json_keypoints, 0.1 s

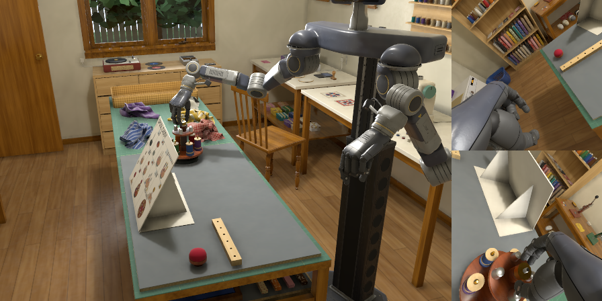R 400 -623 196, -1 0 -100, 94 33 -1, 34, tips 15 23 124, 24 71 125, 6 72 125, -10 40 65, -22 39 59. L 442 357 316, 0 0 -100, -97 26 0, 19, tips 15 -23 124, 15 -70 125, 7 -43 74, -10 -40 66, -21 -39 60. Base. Camera 1309 999 841, -53 -75 -39, -81 58 -2
{"right": {"points": [400.9, -622.7, 316.1, 374.6, -632.2, 196.3, 425.6, -614.1, 195.9], "thumb": [14.5, 22.5, 124.3], "index": [23.8, 71.3, 125.4], "middle": [6.0, 72.0, 125.1], "ring": [-10.1, 39.9, 64.5], "little": [-21.5, 39.2, 59.0]}, "left": {"points": [441.9, 356.4, 435.8, 423.4, 361.9, 315.8, 460.8, 351.8, 315.8], "thumb": [14.9, -22.9, 124.1], "index": [15.2, -70.4, 125.2], "middle": [6.6, -43.0, 74.3], "ring": [-9.9, -40.1, 65.9], "little": [-21.0, -39.3, 59.5]}, "base": [0.0, 0.0, 0.000]}

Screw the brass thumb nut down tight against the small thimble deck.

{"right": {"points": [401.9, -622.6, 316.1, 380.5, -639.0, 196.1, 423.3, -606.1, 196.1], "thumb": [14.7, 22.4, 124.3], "index": [23.8, 71.1, 125.5], "middle": [5.9, 72.1, 125.1], "ring": [-10.1, 40.0, 65.3], "little": [-20.7, 39.1, 60.0]}, "left": {"points": [442.0, 356.6, 435.7, 423.3, 362.1, 315.8, 460.9, 351.9, 315.7], "thumb": [15.1, -22.9, 123.8], "index": [15.1, -70.8, 125.1], "middle": [6.5, -43.1, 74.6], "ring": [-10.0, -40.0, 65.9], "little": [-21.3, -39.3, 59.3]}, "base": [-0.1, 0.0, 0.000]}
